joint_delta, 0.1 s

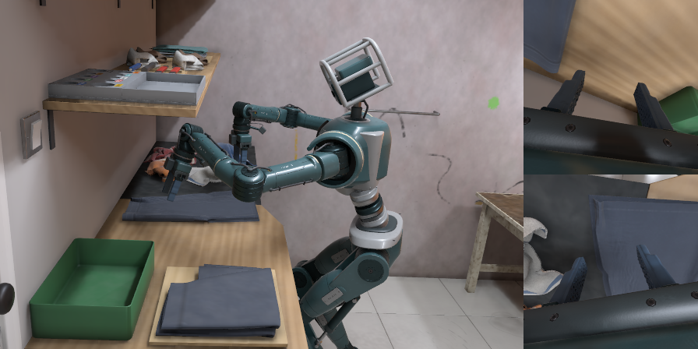R joints 91 19 -79 89 -89 101 -151, 466 -39 950, 0 0 -100, -67 74 0, 66. L joints 77 55 -64 91 63 -100 71, 545 379 941, 26 23 -94, -67 74 0, 66. Torso joints 316. Base. Camera -212 1716 1516, 30 -90 -31, -94 -33 6

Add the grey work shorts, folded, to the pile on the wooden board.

R500500500500500499499500 L500499500499500500500500 B495474568
